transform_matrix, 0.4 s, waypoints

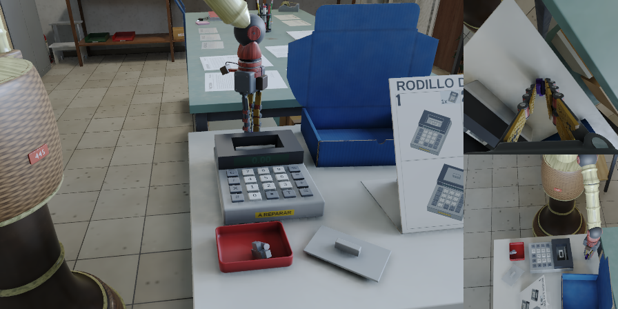R 642 345 32, 1 0 -100, 26 97 0, 20. Camera 880 -623 489, -26 84 -48, 96 28 -2
matrix: -0.966 0.257 0.007 0.642 0.257 0.966 -0.001 0.345 -0.007 0.001 -1.000 0.032; gripper: 0.020

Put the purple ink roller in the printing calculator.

matrix: -0.999 0.032 0.011 0.654 0.033 0.999 0.003 0.307 -0.011 0.004 -1.000 0.117; gripper: 0.000
